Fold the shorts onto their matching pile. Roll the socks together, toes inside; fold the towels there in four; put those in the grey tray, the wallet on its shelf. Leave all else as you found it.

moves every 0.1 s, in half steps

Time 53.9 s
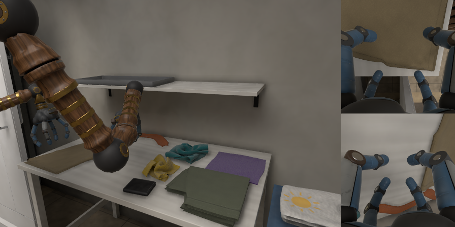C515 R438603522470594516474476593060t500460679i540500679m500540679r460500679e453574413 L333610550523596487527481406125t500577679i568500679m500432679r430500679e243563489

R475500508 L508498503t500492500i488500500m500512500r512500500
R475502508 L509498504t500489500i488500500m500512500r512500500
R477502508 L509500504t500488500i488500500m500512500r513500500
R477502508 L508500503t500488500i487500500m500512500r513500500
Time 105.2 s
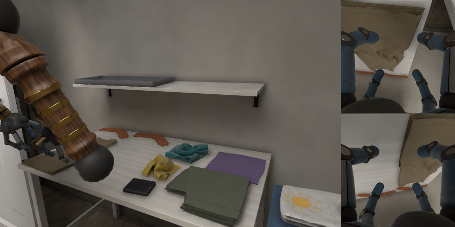C515 R374606502503588547470456585110t500435679i564500679m500565679r436500679e444574401 L312606534532588534411540478110t500565679i565500679m500435679r435500679e210553444

R527498504e516494492 L527498504 B491510499
R528500506e519492492 L530498505 B490510500
R531500507e519492492 L531498507 B490511500
R531498507e519492492 L531498507 B490511500
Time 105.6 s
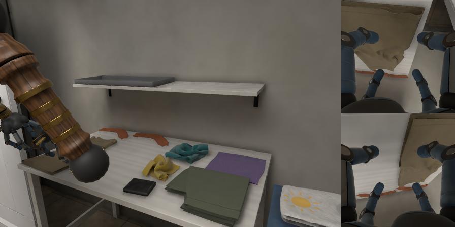C515 R374606502503588547470456585110t500435679i564500679m500565679r436500679e442573397 L312606534532588534411540478110t500565679i565500679m500435679r435500679e208558447

R531498507e519492492 L531498507 B489511500
R532500506e519492490 L531498507 B489512500
R532500506e518490491 L532498506 B489513500
R531498508e518492491 L532498506 B489512500
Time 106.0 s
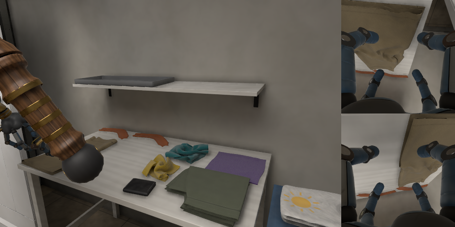C515 R374606502503588547470456585110t500435679i564500679m500565679r436500679e439571394 L312606534532588534411540478110t500565679i565500679m500435679r435500679e207562450

R531498508 L532500506 B488512499
R533498507 L533498507 B488512499
R532498506 L533498507 B489512500
R532498506 L532498506 B489512500
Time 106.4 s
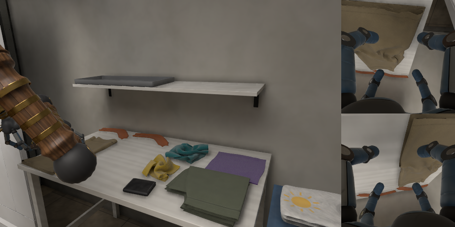C515 R374606502503588547470456585110t500435679i564500679m500565679r436500679e435569390 L313606534532588534411540478110t500565679i565500679m500435679r435500679e208567452

R533500507 L532498506 B489512500
R531500507 L531498507 B489512500
R531498507 L531498507 B489512500
R531498507 L531498507e529514516 B489512500
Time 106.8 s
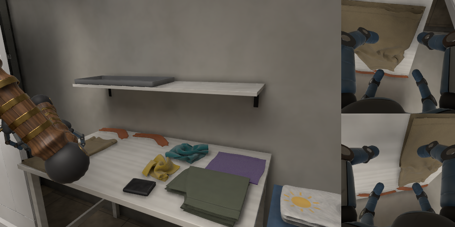C515 R375606502503589546470456585110t500435679i564500679m500565679r436500679e432567387 L313606534532588534411540478110t500565679i565500679m500435679r435500679e208571453

R529498507 L528498506 B489511500
R528498506 L528500506 B490510499
R527500504 L528498506 B491510499
R528500506 L527498504 B491510500
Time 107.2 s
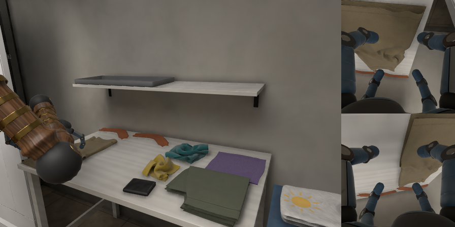C515 R375606502503588547470456585110t500435679i564500679m500565679r436500679e428565384 L313605534532588534411540478110t500565679i565500679m500435679r435500679e209574454

R523498506 L523500506 B491509500
R521498505 L521498505 B492509500
R522498502 L520498503 B493508500
R520498503 L518498504 B493507500
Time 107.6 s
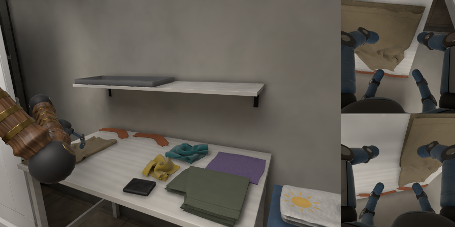C515 R375606502503588547470456585110t500435679i564500679m500565679r436500679e425563381 L313606534532588534411540478110t500565679i565500679m500435679r435500679e210577453

R518498504 L518498504 B493507500
R515500503501498502500 L514498501 B494506500
R513498502 L512498501 B495505500
R510498502 L513500502 B496505500
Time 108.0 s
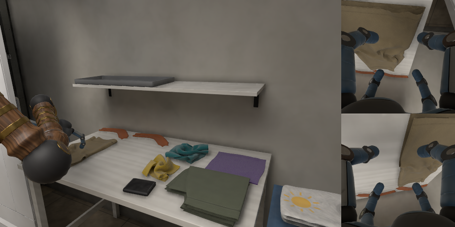C515 R375605502502588547470456584110t500435679i564500679m500565679r436500679e423562379 L313606534532588534411540478110t500565679i565500679m500435679r435500679e211579453

R509500500 L510500502 B497504500
R507500501 L507498501 B497503500
L506498499
R502498499 B499501500
